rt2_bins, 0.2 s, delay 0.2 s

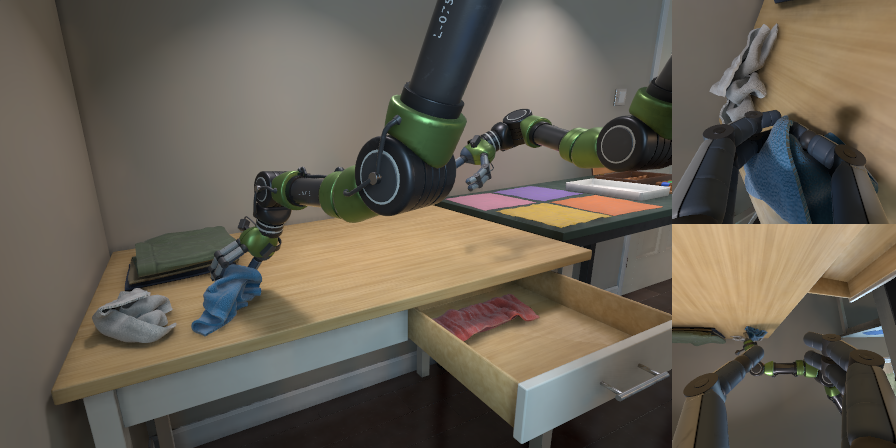R 573 -128 1021, -31 76 -57, -93 -37 0, 43, tips 0 -31 145, 12 30 146, -12 30 146. L 590 487 867, 5 77 -64, 40 -60 -69, 5, tips 0 10 142, 12 -11 144, -12 -11 144. Base. Camera -201 533 1184, 90 -36 -26, -38 -92 -5

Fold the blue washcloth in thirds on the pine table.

0 128 128 128 128 128 128 166 128 128 128 128 128 128 128 128 128 128 128 127 128 128 128 255 128 121 124 128 134 125 128 133 125 128 128 128
